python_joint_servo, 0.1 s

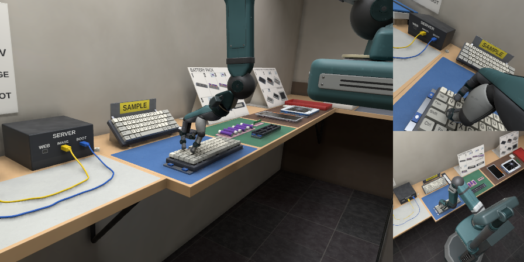R joints -13 53 133 -47 23, 472 121 876, 6 25 -97, 99 -10 3, 11, tips 15 29 124, 15 65 126, 7 44 74. Torso joints 770. Camera -23 775 1138, 56 -79 -25, -80 -59 6
arm.servo_j([-0.222, 0.930, 2.320, -0.829, 0.401])
arm.gripper.move(0.011)
arm.move_thumb(0.015, 0.029, 0.124)
arm.move_index(0.015, 0.065, 0.126)
arm.move_middle(0.007, 0.044, 0.074)
torso.move(0.770)

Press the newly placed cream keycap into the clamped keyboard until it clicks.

arm.servo_j([-0.217, 0.958, 2.323, -0.936, 0.368])
arm.move_thumb(0.015, 0.028, 0.124)
